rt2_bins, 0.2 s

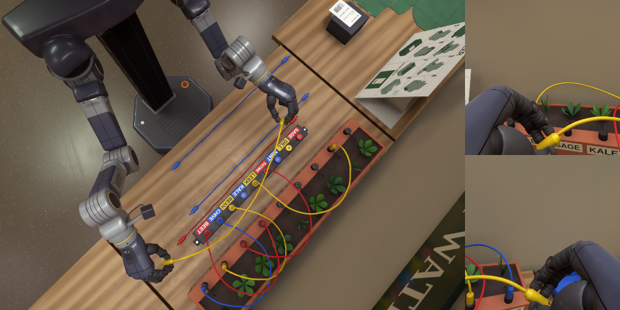R 667 -405 1142, 45 19 -87, 77 -58 27, 9, tips 15 34 124, 24 58 125, 7 58 125, -10 42 56, -22 42 51. L 612 120 1110, 54 -30 -79, -78 -52 -34, 9, tips 15 -34 124, 23 -59 125, 5 -58 125, -10 -43 56, -22 -42 51. Base. Camera 690 -199 1932, -13 16 -98, 71 70 2

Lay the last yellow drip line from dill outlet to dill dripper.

0 152 161 134 149 112 105 255 128 128 128 128 128 128 128 128 128 128 128 128 128 128 128 151 140 147 101 113 148 255 128 128 128 128 128 128 128 128 128 128 128 128 128 128 128 128 128 128
